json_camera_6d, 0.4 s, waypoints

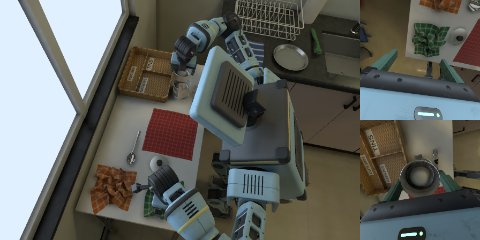R 13 -242 1284, -4 30 95, 98 18 -1, 89. L -64 279 940, -7 49 87, 19 -85 50, 110. Base. Camera 1183, 7 -50 -87
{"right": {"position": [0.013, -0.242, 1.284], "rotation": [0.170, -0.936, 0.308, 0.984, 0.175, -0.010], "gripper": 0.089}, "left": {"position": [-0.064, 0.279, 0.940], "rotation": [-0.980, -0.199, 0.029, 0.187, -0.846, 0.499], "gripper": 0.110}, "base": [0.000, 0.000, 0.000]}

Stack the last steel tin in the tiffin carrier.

{"right": {"position": [0.019, -0.245, 1.286], "rotation": [0.189, -0.932, 0.308, 0.981, 0.192, -0.021], "gripper": 0.084}, "left": {"position": [-0.064, 0.280, 0.940], "rotation": [-0.980, -0.199, 0.029, 0.187, -0.846, 0.500], "gripper": 0.110}, "base": [0.000, 0.000, 0.000]}
